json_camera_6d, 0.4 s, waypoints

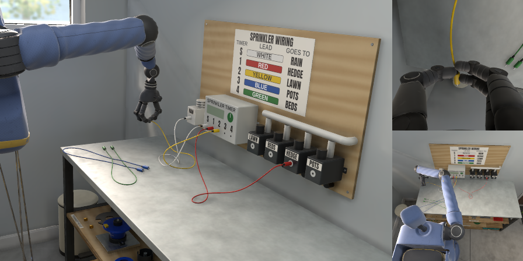R -247 -47 2260, -11 93 34, -74 15 -65, 0, tips 0 -14 158, 15 3 159, -15 13 161. Base. Camera 1583, 6 -96 -27
{"arm": {"position": [-0.247, -0.047, 2.260], "rotation": [0.659, 0.325, -0.679, -0.744, 0.148, -0.651], "gripper": 0.000, "thumb": [0.000, -0.014, 0.158], "index": [0.015, 0.003, 0.159], "middle": [-0.015, 0.013, 0.161]}, "base": [0.000, 0.000, 0.000]}

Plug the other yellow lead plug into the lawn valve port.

{"arm": {"position": [-0.232, -0.134, 2.219], "rotation": [0.614, 0.329, -0.717, -0.781, 0.124, -0.612], "gripper": 0.000, "thumb": [0.000, 0.001, 0.149], "index": [0.015, -0.007, 0.152], "middle": [-0.015, -0.001, 0.153]}, "base": [0.000, 0.000, 0.000]}
